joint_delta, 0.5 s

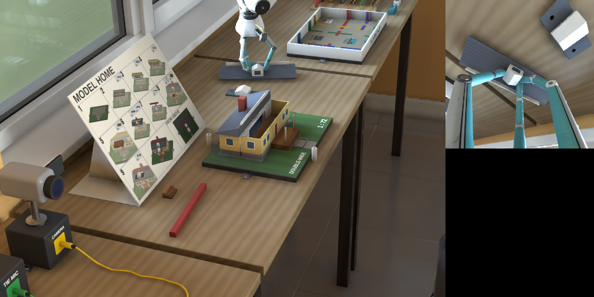R joints 31 92 -85 78 83 -42 22, 200 -849 834, -12 -25 -96, 90 -44 1, 24, tips 0 -44 200, 5 3 201, -5 3 201. Torso joints 498. Base. Camera 1108 1122 1750, -33 -81 -48, -92 40 -4

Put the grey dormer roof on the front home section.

R515559527560502458495521t500530492i464479477m537479477
